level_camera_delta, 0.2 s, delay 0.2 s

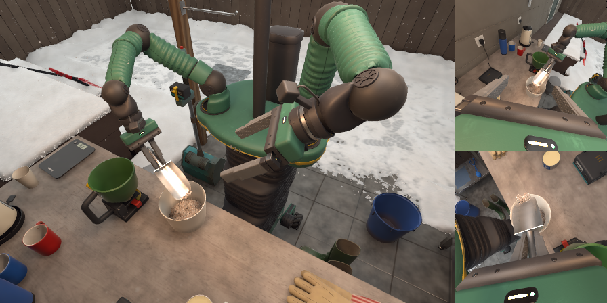R -270 618 561, 27 94 -20, -74 7 -67, 18. L -4 367 354, -75 62 22, 26 -3 97, 110. Base. Camera 1750, -4 71 70, 100 6 0

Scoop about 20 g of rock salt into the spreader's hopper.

R484489515466500467482 L499500500500500500500 B500500500
